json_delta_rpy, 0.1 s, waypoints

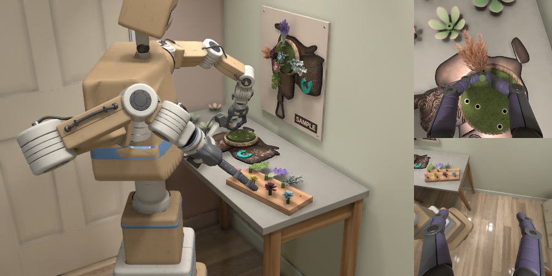R 263 -390 411, 53 42 -74, 61 -79 -1, 126, tips 0 -74 146, 0 74 147. L 284 696 53, -17 41 -90, 95 32 -3, 6, tips 0 11 146, 0 -12 146. Base. Camera 256 -1435 983, -4 91 -42, 100 3 -3

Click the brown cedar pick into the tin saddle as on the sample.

{"right": {"position": {"x": -0.1, "y": -0.6, "z": -0.1}, "rotation": {"roll": 0.0, "pitch": -0.1, "yaw": 0.0}}, "left": {"position": {"x": -0.4, "y": 0.0, "z": 0.6}, "rotation": {"roll": -0.2, "pitch": -0.1, "yaw": -0.6}, "grip": 0.00, "thumb": {"thumb_x": 0.0, "thumb_y": -18.0, "thumb_z": -9.0}, "index": {"index_x": 0.0, "index_y": 27.0, "index_z": -14.0}}}
